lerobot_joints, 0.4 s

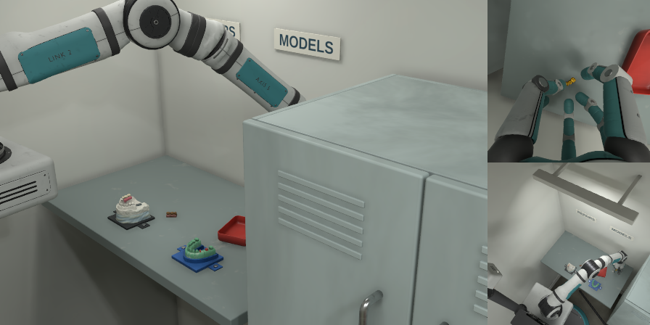R joints 22 67 65 0 48 -80, 680 -254 38, 0 0 -100, 53 85 0, 25, tips 0 -21 147, 43 -14 146, 12 17 147, -12 16 146, -42 -14 147. Torso joints 809. Base. Camera -332 -1017 695, 68 63 -37, 67 -74 -2
{"j1.pos": 22.3, "j2.pos": 66.6, "j3.pos": 65.1, "j4.pos": 0.0, "j5.pos": 47.9, "j6.pos": -80.1, "grip.pos": 16, "thumb_x.pos": 0.0, "thumb_y.pos": -20.9, "thumb_z.pos": 146.9, "index_x.pos": 42.6, "index_y.pos": -13.9, "index_z.pos": 146.5, "middle_x.pos": 11.7, "middle_y.pos": 16.5, "middle_z.pos": 146.7, "ring_x.pos": -11.6, "ring_y.pos": 16.2, "ring_z.pos": 146.3, "little_x.pos": -42.4, "little_y.pos": -14.1, "little_z.pos": 146.6, "t1.pos": 809.1, "forward.pos": 0.0, "left.pos": 0.0, "turn_left.pos": 0.0}

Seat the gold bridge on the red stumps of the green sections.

{"j1.pos": 22.5, "j2.pos": 66.5, "j3.pos": 66.9, "j4.pos": 0.0, "j5.pos": 46.3, "j6.pos": -80.2, "grip.pos": 16, "thumb_x.pos": 0.0, "thumb_y.pos": -21.4, "thumb_z.pos": 147.0, "index_x.pos": 42.4, "index_y.pos": -13.6, "index_z.pos": 147.1, "middle_x.pos": 11.7, "middle_y.pos": 16.7, "middle_z.pos": 146.6, "ring_x.pos": -11.6, "ring_y.pos": 16.4, "ring_z.pos": 146.3, "little_x.pos": -42.1, "little_y.pos": -14.1, "little_z.pos": 146.5, "t1.pos": 809.1, "forward.pos": -0.2, "left.pos": 0.1, "turn_left.pos": 0.0}
